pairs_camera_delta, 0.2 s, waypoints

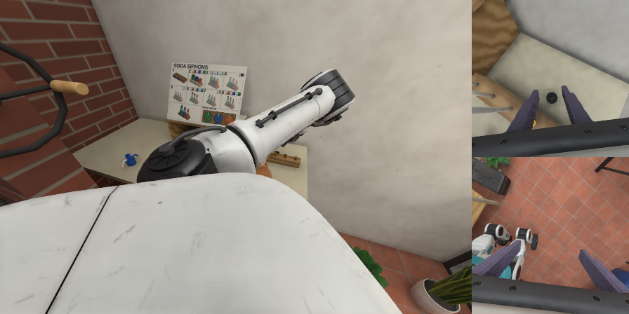R 257 429 -164, 0 78 62, 19 61 -77, 128. L 224 -62 845, -17 38 91, 94 -21 26, 50. Base. Head 79 38. Camera 533, 0 -78 -62

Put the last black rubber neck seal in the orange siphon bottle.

R: position x=+1 y=+0 z=-1 | L: position x=+1 y=+25 z=+19 | base forward=+0 left=+0 turn_left=+0.0
